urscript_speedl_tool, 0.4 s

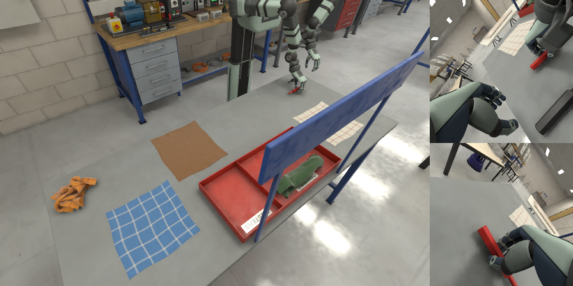R 512 749 1188, 0 100 0, 65 0 -76, 13, tips 14 24 104, 17 51 105, 4 50 105, -10 48 102. L 612 691 1341, -5 100 -3, -56 0 83, 40, tips 13 -13 104, 18 -66 105, 3 -66 105, -11 -66 102. Base. Camera 770, -1 72 69, 100 1 0

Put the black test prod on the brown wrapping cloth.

speedl(in_tool([-0.040, -0.033, -0.078, -0.01, 0.00, 0.08]), a=5) # right
rq_move(255) # right
set_thumb([0.000, 0.000, 0.000]) # right
set_index([0.000, 0.000, 0.000]) # right
set_middle([0.000, 0.000, 0.000]) # right
set_ring([0.000, 0.000, 0.000]) # right
speedl(in_tool([0.046, 0.028, 0.017, -0.02, -0.05, -0.02]), a=5) # left
rq_move(128) # left
set_thumb([0.000, 0.000, 0.000]) # left
set_index([0.000, 0.000, 0.000]) # left
set_middle([0.000, 0.000, 0.000]) # left
set_ring([0.000, 0.000, 0.000]) # left
set_base([0.000, 0.000, 0.000])
